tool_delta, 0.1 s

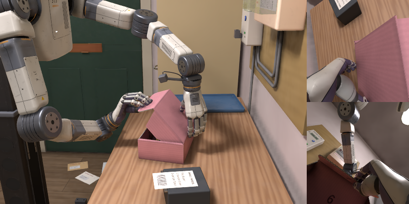R -25 386 1069, 97 -6 -25, -5 -100 6, 0, tips 15 42 124, 21 54 125, 4 54 125, -12 53 121, -26 50 108. L 112 458 1064, -11 81 58, -24 -58 77, 94, tips 14 7 124, 19 -104 124, 4 -102 126, -12 -102 121, -28 -101 104. Base. Camera 1331, -1 34 94, 100 2 0

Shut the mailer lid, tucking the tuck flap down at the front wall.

R500493508501499501500t503532483i499482491m501490495r501494498l500500500 L502499501499500501497t501500500i504507502m500500500r500499500l500500500 B500500500
